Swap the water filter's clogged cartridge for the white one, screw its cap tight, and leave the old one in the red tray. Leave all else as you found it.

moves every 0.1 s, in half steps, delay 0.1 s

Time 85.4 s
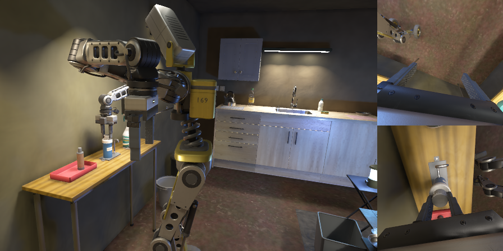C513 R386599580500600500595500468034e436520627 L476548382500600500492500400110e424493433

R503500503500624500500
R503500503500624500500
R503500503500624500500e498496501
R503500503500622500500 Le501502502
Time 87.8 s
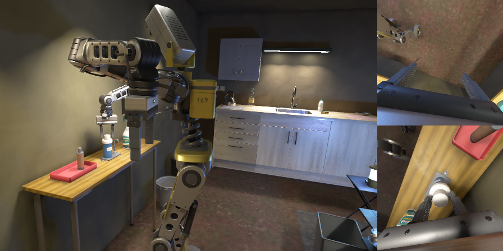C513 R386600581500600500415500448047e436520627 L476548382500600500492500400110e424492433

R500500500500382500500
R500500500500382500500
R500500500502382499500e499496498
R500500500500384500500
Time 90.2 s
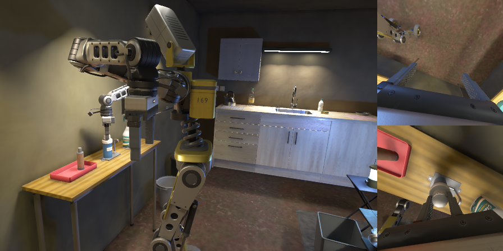C513 R386600581501600500466500594033e436520627 L476548382500600500492500400110e424492433

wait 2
R500500500501524502500
R500500500501554502500
R501500502500580500500e501496502
R501500502500596500500
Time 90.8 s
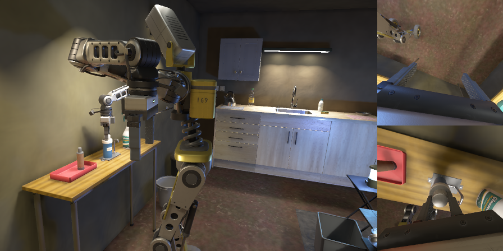C513 R386600581500600500492500600033e436520627 L476548382500600500492500400110e424492433

R501500502500606500500
R500500503500608500500e501498502
R500500503500608500500
R500500503500608500500
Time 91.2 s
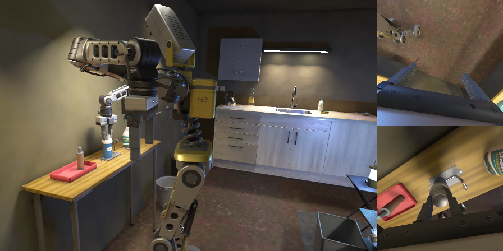C513 R386600581500600500563500578033e436520627 L476548382500600500492500400110e424492433

R500500503500608500500e501500502
R500500503500608500500
R501500502500608500500e501498502
R503500503500608500500
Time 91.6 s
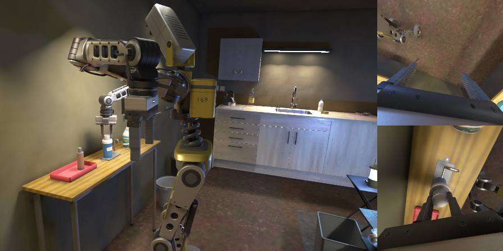C513 R386600580500600500599500511033e436520627 L476548382500600500492500400110e424492433

R503500503500608500500e501496502
R503500503500610500500 Le500506500
R500500500500484500500
hold
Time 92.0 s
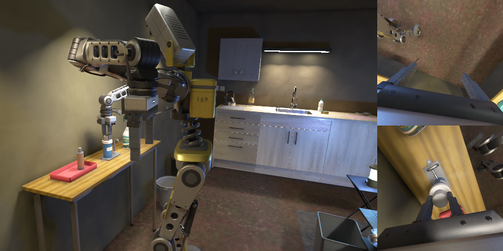C513 R386600581500600500583500445035e436520627 L476548382500600500492500400110e424492433

hold
hold
hold
R500500497500510500500
R500500497501524502500
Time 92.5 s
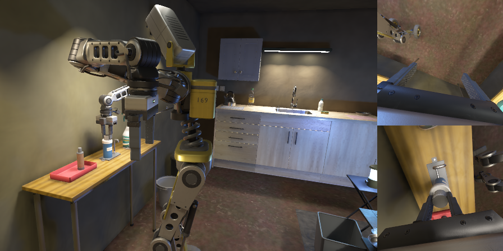C513 R386600581500600500595500470033e436520627 L476548382500600500492500400110e424492433

R500500497500536500500
R500500500500538500500
R500500500498528501500
R501500502
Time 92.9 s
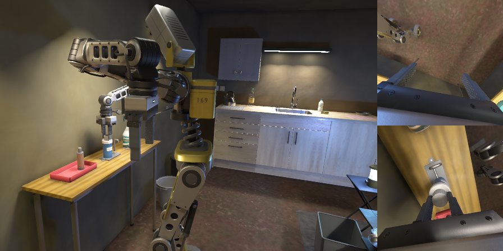C513 R386600580500600500589500455034e436521627 L476548382500600500492500400110e424492433

hold
hold
R501500502500506500513
hold
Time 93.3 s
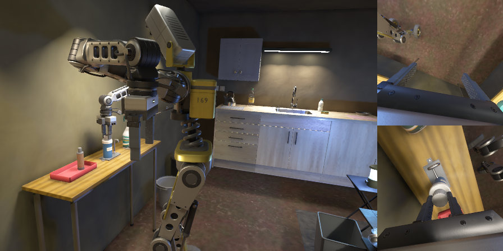C513 R386600580499600500587500451034e436521627 L476548382500600500492500400110e424492433

hold
hold
R500500500500500500504
hold
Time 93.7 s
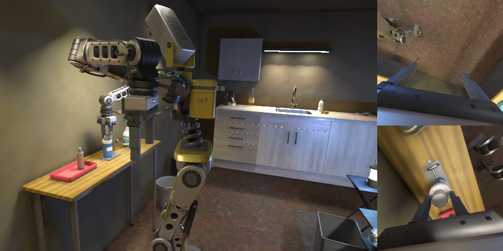C513 R386600581500600500586500449051e436521627 L476548382500600500492500400110e424492433

R500494500e499490498
R500486500
R500472500
R503456500
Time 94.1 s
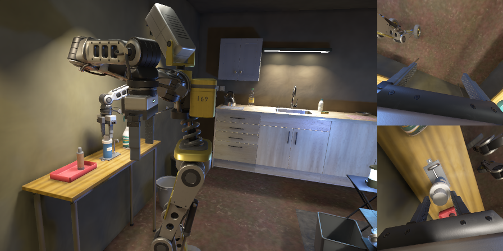C513 R386598581500600500586500449051e436519627 L476548382500600500492500400110e424491433

R506438498
R516428494
R528434492
R530448492
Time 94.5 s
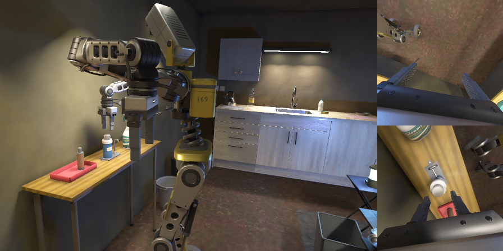C513 R389585580499600500586500449051e438514630 L476548382500600500492500400110e424492433

R525464495e508478506
R516476494
R510488497
hold
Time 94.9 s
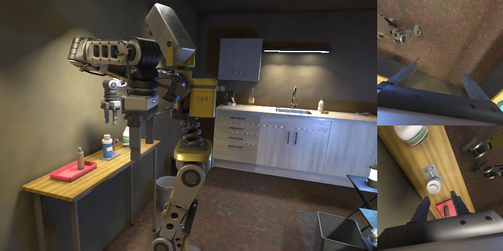C513 R393578578499600500586500449051e440510632 L476548382500600500492500400110e424492433

hold
hold
hold
hold
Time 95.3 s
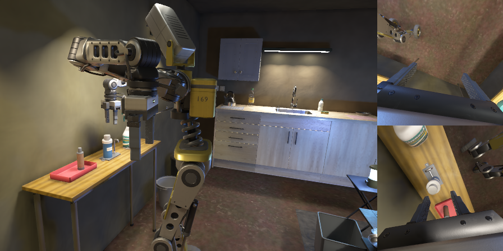C513 R394577579499600500586500449051e441509632 L476548382500600500492500400110e424492433

hold
hold
hold
hold
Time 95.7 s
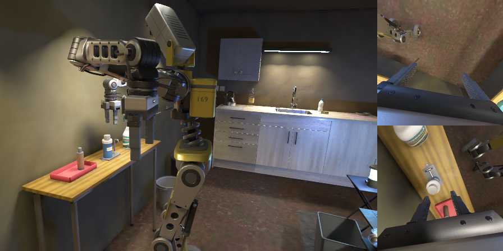C513 R394578579500600500586500449051e441510632 L476548382500600500492500400110e424492433

done
